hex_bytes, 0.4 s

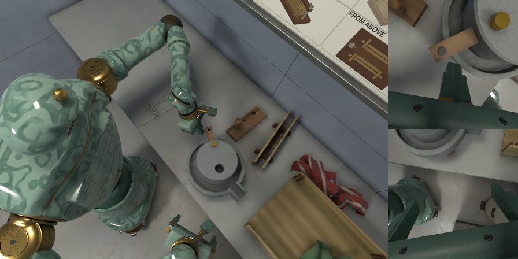R 16 745 -2, 19 91 37, 88 1 -47, 110. L 40 820 345, 33 93 -17, -46 0 -89, 0. Base. Camera 982, 2 92 40, 100 -2 0

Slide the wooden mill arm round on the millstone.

8008008008008008000009416E98A48347FB788FFF800800800
